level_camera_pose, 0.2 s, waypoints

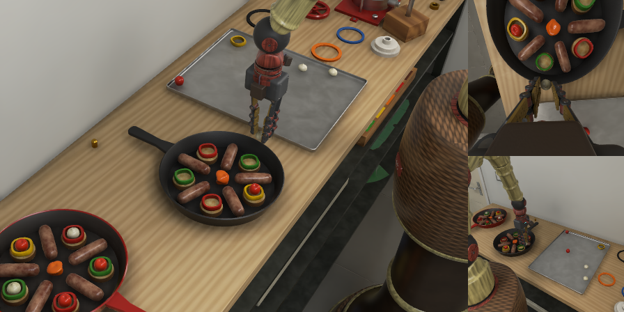R 148 1126 1299, 2 100 1, -84 1 54, 25. Base. Camera 1226, 5 68 73, 100 -7 0
R537781575502600501416501554025 B500500500

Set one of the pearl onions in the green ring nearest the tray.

R532784564501600500416501554022 B501500501
